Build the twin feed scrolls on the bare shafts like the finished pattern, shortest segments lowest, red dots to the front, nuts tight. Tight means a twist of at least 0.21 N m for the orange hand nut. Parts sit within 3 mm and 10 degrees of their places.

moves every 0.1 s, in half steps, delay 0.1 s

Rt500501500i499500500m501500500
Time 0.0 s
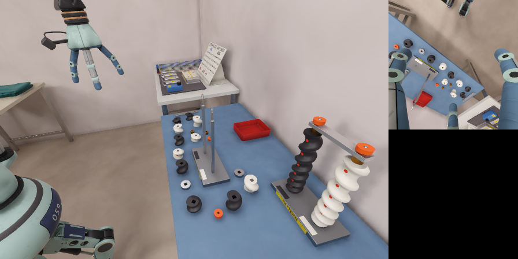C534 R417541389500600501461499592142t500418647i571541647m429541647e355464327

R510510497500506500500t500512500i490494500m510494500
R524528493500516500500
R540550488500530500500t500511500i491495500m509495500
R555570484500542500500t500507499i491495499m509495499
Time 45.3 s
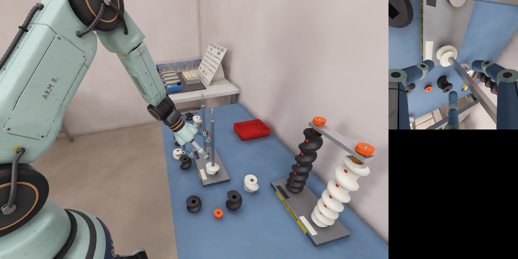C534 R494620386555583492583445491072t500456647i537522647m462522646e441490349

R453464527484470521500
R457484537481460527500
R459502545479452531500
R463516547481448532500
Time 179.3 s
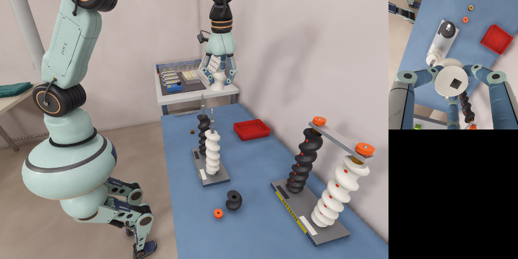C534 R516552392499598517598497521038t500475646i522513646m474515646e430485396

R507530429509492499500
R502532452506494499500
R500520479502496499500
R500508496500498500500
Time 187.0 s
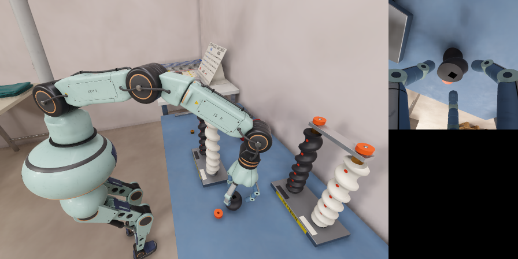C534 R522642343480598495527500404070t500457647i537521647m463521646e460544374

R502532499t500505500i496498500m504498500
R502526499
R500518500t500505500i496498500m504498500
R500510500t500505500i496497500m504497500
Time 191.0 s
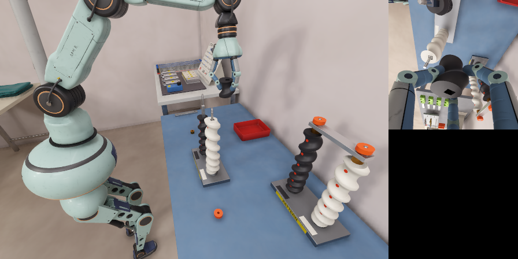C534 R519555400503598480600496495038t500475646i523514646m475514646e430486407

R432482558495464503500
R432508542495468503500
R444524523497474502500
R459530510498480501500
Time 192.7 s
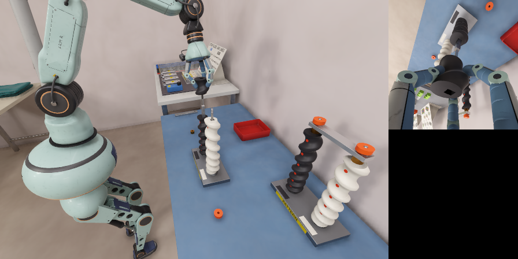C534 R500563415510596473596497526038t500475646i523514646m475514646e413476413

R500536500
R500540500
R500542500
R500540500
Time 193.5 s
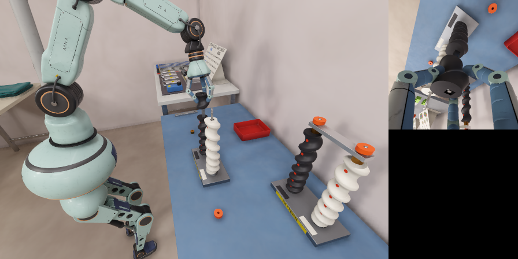C534 R500580416510596473596497526038t500475646i523514646m475514646e419479414

R499540498
R500534500
R500524500
R500514500
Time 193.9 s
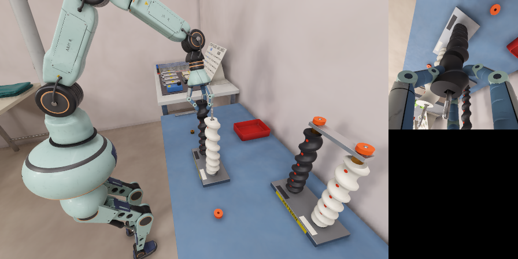C534 R500588415510596473596497526038t500475646i523514646m475515646e422481415

R500506500
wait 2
Rt500505498i490497497m513494495
Rt500502499i497499499m504498498
R499498498t500499500i501501500m499501500
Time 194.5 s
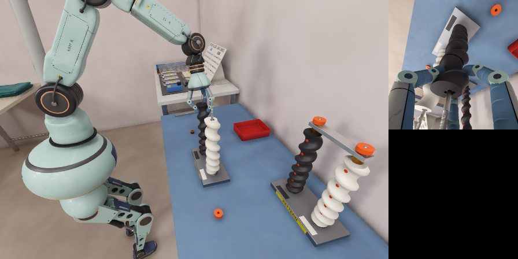C534 R500589415510596473596497526038t500475646i523514646m475515646e422482415

Rt500497500i503502500m497502500
Rt500495500i504502500m496503500
R500500500t500482500i514508500m487508500
Rt500484501i514508500m490506501
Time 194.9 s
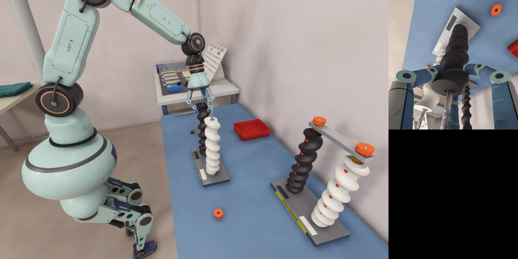C534 R500589415510596473596497526047t500471646i527516646m472517646e422481415

Ri510505500
Rm497501500
hold
hold
hold
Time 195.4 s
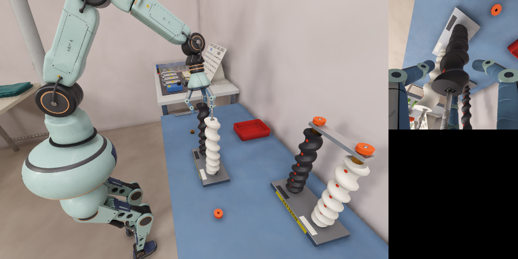C534 R500589415510596473596497526072t500457647i538522646m462522646e422481415

R499498498
hold
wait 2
R500486500
R501470502
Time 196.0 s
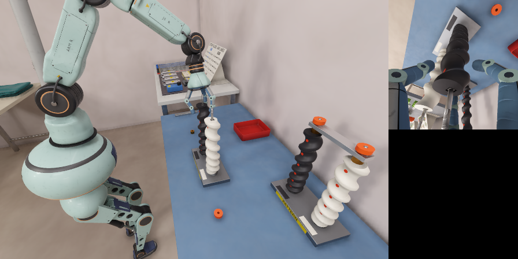C534 R500589415510596473596497526072t500457647i538522646m462522646e421481415

R500450504
R498438513504500502500t500506500i495497500m505497500
R495436531512502505500t500512500i490494500m510494500
R491450547516504507500t500512500i490494500m510494500
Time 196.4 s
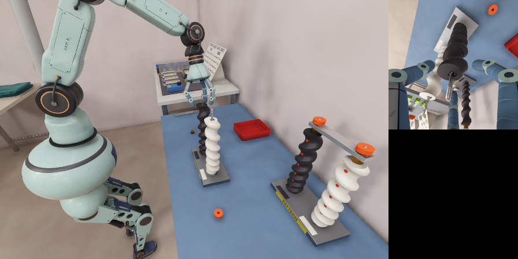C534 R500577417509596475596497526068t500459647i537521646m464521646e417478414

R485480565518504508500i490494500m510494500
R479516575520502507500t500505500i496498500m504498500
R474554571519504505500t500503500i496498500m504498500
R470580564517504506500t500503499i497499499m503499499
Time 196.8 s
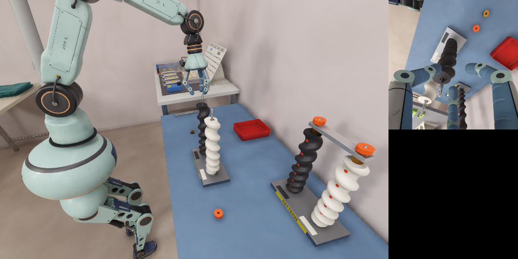C534 R496576432504599488597498524045t500470647i527515646m474515646e417478416

R470596555512504505500t500506498i492496498m508496498
R472602551508504502500t500502500i498499500m502499500
R473606548505504501500t500505499i495497498m505497498
R475606545t500497501i502501501m497501501
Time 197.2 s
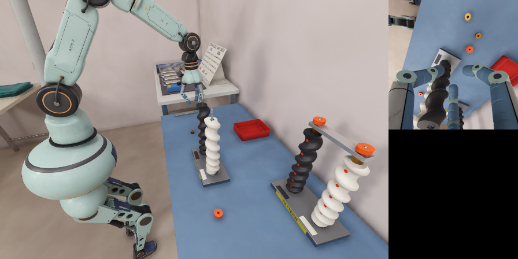C534 R490597444501600496598500520035t500475646i522513646m479513646e423484422

R478606545503502501500i502501501
R479606547503504501500
R482606548502504499500m498501501
R486602548502504499500
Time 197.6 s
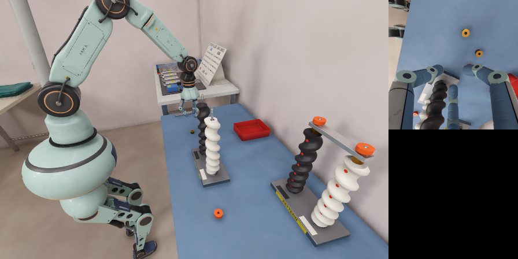C534 R485620455500600497598500517039t500472646i523514646m477513646e431495431

R493598551504504500500
R497590550
R499572542504502500500
R500550532504502500500
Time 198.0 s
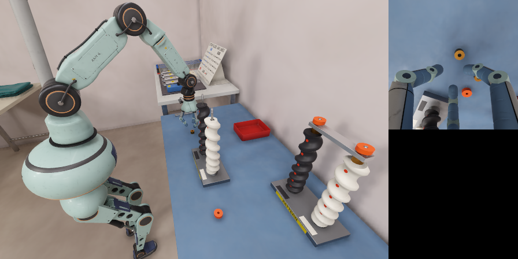C534 R483641465500600498599500515040t500472646i524514646m476514647e438509440

R501524518
R500508504
hold
hold
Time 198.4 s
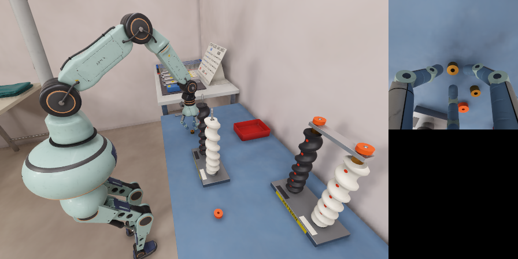C534 R484646469500600500599500514040t500472646i524514646m476514647e439512442

hold
hold
R500508500
R500516500
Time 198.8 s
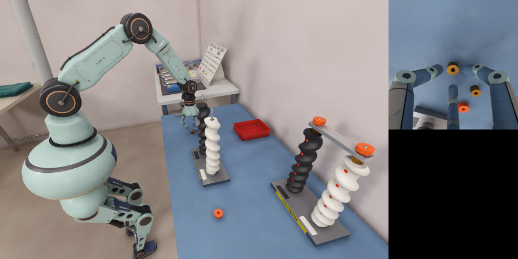C534 R484646468500600500599500514040t500472646i524514646m476514647e439512442

R500522500
R499526498t500504500i496498500m504498500
R499522498
R502516499t500504500i496497500m504498500
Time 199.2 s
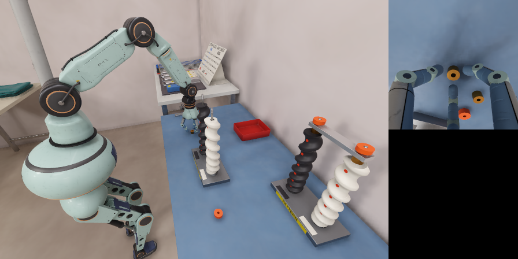C534 R483651468500600500599500514035t500475646i522513646m478513647e441516443

Rt500504500i496497500m504497500
Rt500504500i496497500m504497500
Rt500504500i496498500m504497500
Rt500504500i496498500m505498500
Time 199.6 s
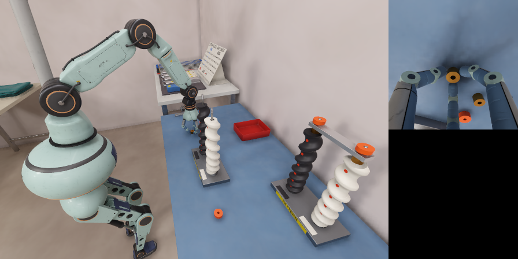C534 R484652468500600500599500514025t500479646i517510647m482510647e441517443

Rt500504500i496498500m505498500
R500502500t500504500i496497500m505498500
Rt500501500i498499499m503499499
Rt500504498i494496496m507496496
Rt500507496i489494494m511493493
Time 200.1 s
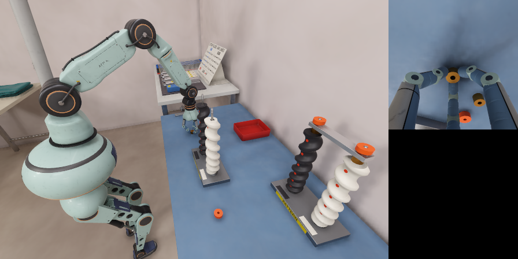C534 R484652468500600500599500514020t500481647i516509647m485509648e441517443

Rt500508496i489494494
R500498500
R500488500
R500472500
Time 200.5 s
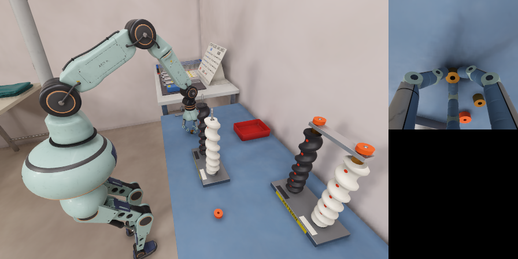C534 R484652468500600500599500514018t500482646i515508646m486508646e441516443

R501452497
R501430495501500502500
R504412484
R507400477500498500500
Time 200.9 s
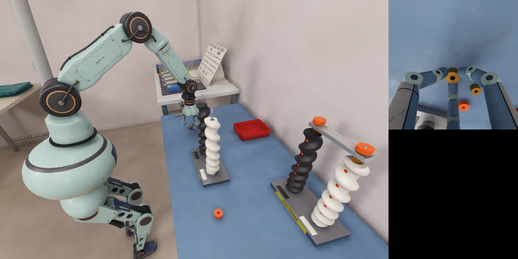C534 R484640467500600500599500514018t500482646i515508646m486508646e437506439

R511394468
R515392459498498501500
R516396451499498503500
R518398448499498503500
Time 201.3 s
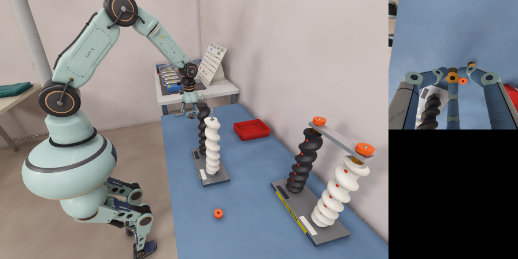C534 R487617460500600501599500516018t500482646i515508646m486508646e429492429

R521398444
R521400441498498501500
R523404440498498501500
R524406437
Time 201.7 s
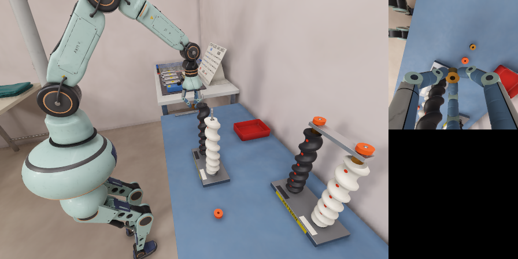C534 R491595447500600501598500518018t500482646i515508646m486508646e422482420

R524406435498498501500
R526408429
R527414427498498501500
R528420426
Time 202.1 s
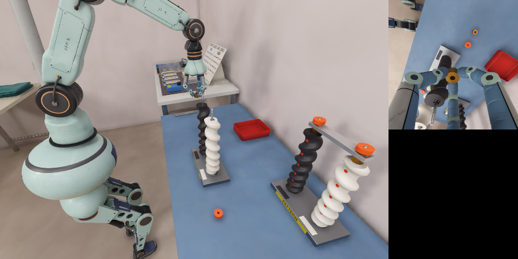C534 R496574432499600501598500519018t500482646i515508646m486508646e417478413

R528436426499498503500
R526454429
R521480444t500508496i490496495m509493494
R514498461
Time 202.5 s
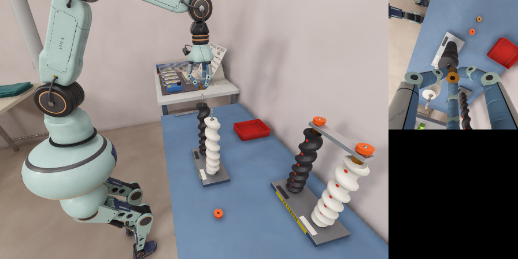C534 R501562417498600501598502520018t500482646i515508646m486508646e418478408

R508504482
R503502494
hold
hold
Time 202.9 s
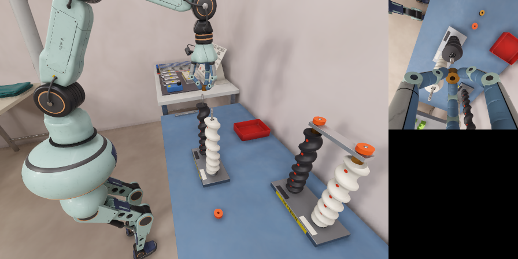C534 R503562413498600500598502520018t500482646i514509646m485508646e419478407

R492508507500498500500
R486514513
R485516511
R492514507501500502500
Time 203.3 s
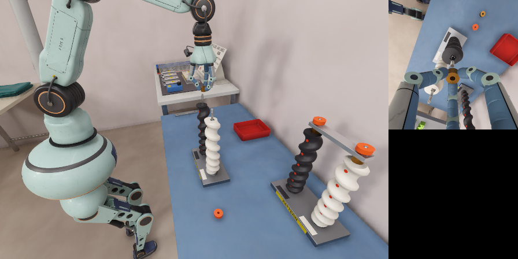C534 R501564414498600500598502521018t500482646i514509646m485508646e418478408

R497508502
hold
R500500500
hold
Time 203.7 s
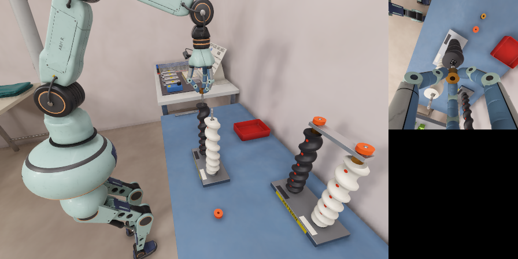C534 R500566415497600501598502521018t500482646i514509646m485508646e418478408

Ri491494496m511494495
R500502500
hold
R500504500
R500506500
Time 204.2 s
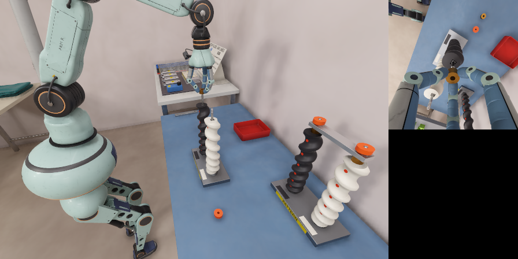C534 R500566415497600501598502521018t500482646i514508646m485508646e418478408

R500508500
R500508500
R500508500
R500506500
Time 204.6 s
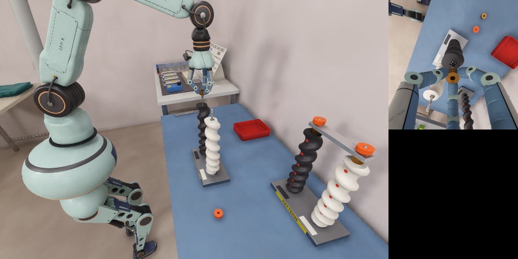C534 R500568415497600501598502521018t500482646i514508646m485508646e419478408

R500504500
hold
hold
hold
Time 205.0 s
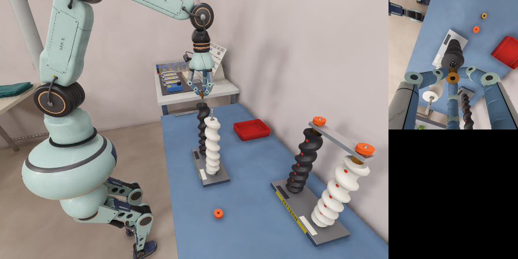C534 R500569415497600501598502521018t500482646i514508646m485508646e419478408

R500508500
R500516500
R498524501
R500528500
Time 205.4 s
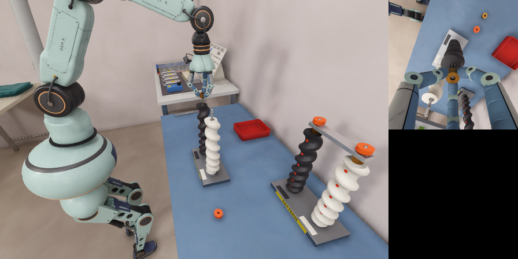C534 R500572415497600501598502521018t500482646i514508646m485508646e420479408

R500530500
R500530500
R500522500
R498514501
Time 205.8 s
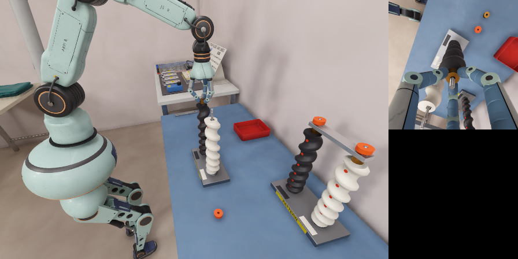C534 R500578415497600501598502521018t500482646i514508646m485508646e422480408

hold
R500502500
hold
hold
Rt500506498i492496496m508495496
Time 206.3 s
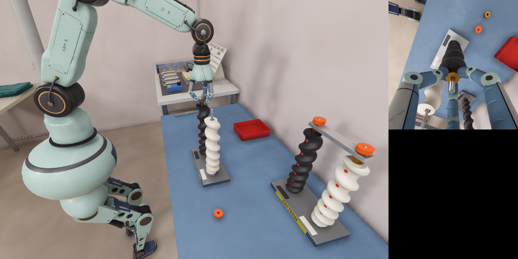C534 R500579415497600501598502521018t500482646i514508646m485508646e422480408

Rt500502499i497499499m503498499
Rt500499500i501501500m499501500
Rt500497500i503502500m497502500
Rt500495500i505502500m496503500
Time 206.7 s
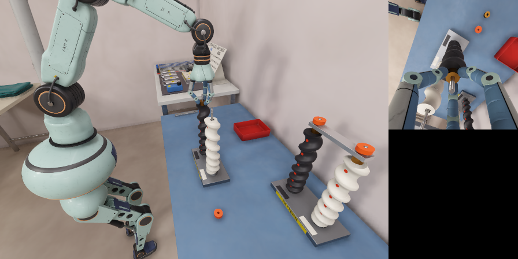C534 R500579415497600501598502521022t500481646i516509647m483509647e422480409

Rt500491500i508504500m492505500
Rt500494500m494504500
Ri504503500m496502500
hold
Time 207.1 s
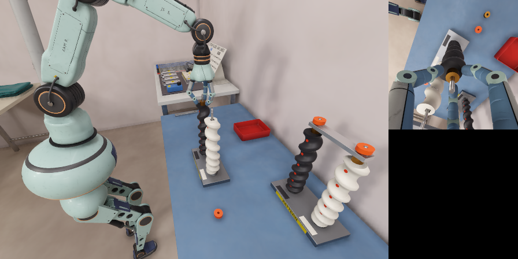C534 R500579415497600501598502521038t500473646i523513647m477513647e422480408

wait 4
Rt500500501
R500498500
hold
hold
R500486500
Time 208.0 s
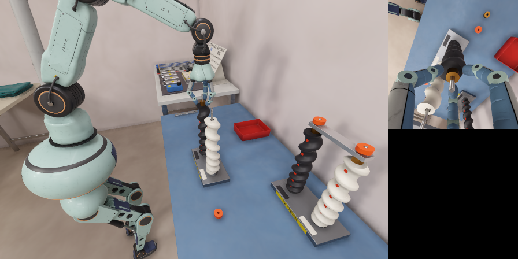C534 R500579415497600501598502521038t500473647i523514647m477513647e422480408

R500470500
R501450502
R500440504500502500500t500499500i501500500m499501500
R501444518
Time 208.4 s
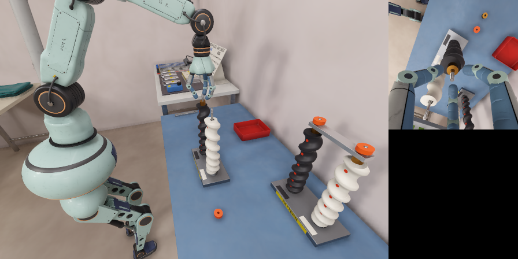C534 R500569415498600501598502521038t500473647i523514647m477513647e419478408

R503462533
R505500553
R505540569500502500500
R506574573499504498500
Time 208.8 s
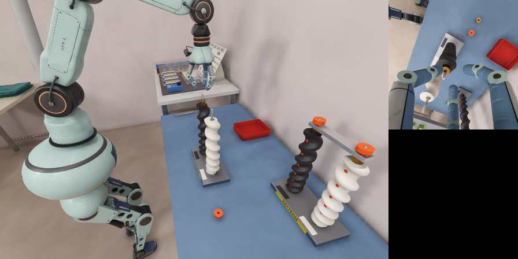C534 R501568426497600501598502520040t500472647i524514647m476514647e420480412

R506592570
R506602566
R506604561502502499500
R504608558
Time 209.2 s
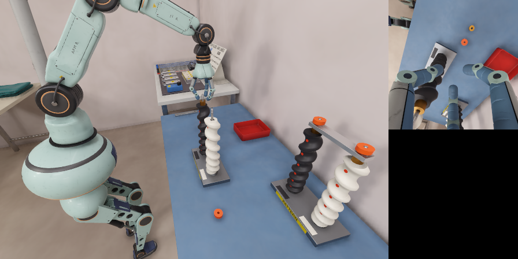C534 R503590441498600500598502518040t500472647i524514647m476514647e429488419

R504608558501502497500
R505608555
R504612554501502497500
R503612549
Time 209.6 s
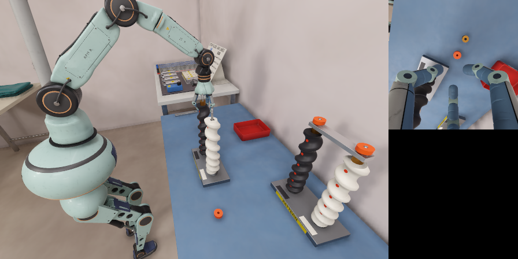C534 R504613453498600499599502516040t500472647i524514647m476514647e438500428

R504614546502502499500
R504612542501502497500
R504606535501502497500
R503586526
